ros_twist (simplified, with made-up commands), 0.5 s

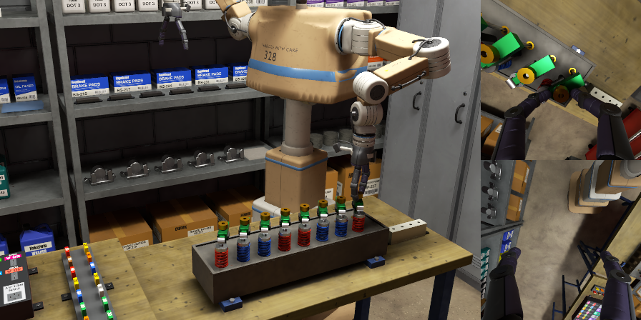R 312 -354 1334, 0 0 -100, 0 100 0, 126, tips 0 -74 146, 0 74 147. L 306 468 995, 0 0 -100, -97 -24 0, 31, tips 0 24 146, 0 -23 146. Base. Camera 1452 1135 1582, -66 -66 -35, -71 71 0

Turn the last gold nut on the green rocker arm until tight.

right_twist: {linear: {x: 0.000, y: 0.000, z: 0.000}, angular: {x: 0.00, y: 0.00, z: 0.00}}
right_gripper: {position: 0.126}
right_thumb: {thumb_x: 0.000, thumb_y: 0.000, thumb_z: 0.000}
right_index: {index_x: 0.000, index_y: 0.000, index_z: 0.000}
left_twist: {linear: {x: 0.000, y: 0.000, z: 0.000}, angular: {x: 0.00, y: 0.01, z: 0.86}}
left_gripper: {position: 0.031}
left_thumb: {thumb_x: 0.000, thumb_y: 0.000, thumb_z: 0.000}
left_index: {index_x: 0.000, index_y: 0.000, index_z: 0.000}
cmd_vel: {linear: {x: 0.000, y: 0.000}, angular: {z: 0.000}}
